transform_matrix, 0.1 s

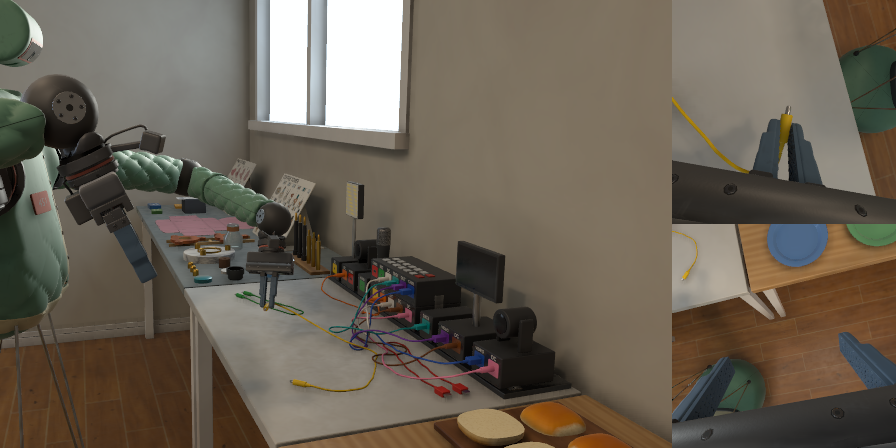R 394 -524 352, 41 8 -91, 20 -98 0, 110. L 605 153 89, -11 -41 -91, -96 27 -1, 10. Base. Camera 498 -1392 549, 17 97 -17, 99 -17 2
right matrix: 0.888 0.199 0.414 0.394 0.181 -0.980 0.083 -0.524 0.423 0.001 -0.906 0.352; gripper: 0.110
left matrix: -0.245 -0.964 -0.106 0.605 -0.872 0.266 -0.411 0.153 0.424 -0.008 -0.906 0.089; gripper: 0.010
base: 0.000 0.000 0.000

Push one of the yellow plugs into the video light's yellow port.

right matrix: 0.889 0.199 0.413 0.394 0.181 -0.980 0.082 -0.525 0.421 0.002 -0.907 0.352
left matrix: -0.025 -1.000 -0.006 0.610 -0.907 0.025 -0.421 0.210 0.421 -0.005 -0.907 0.096; gripper: 0.000
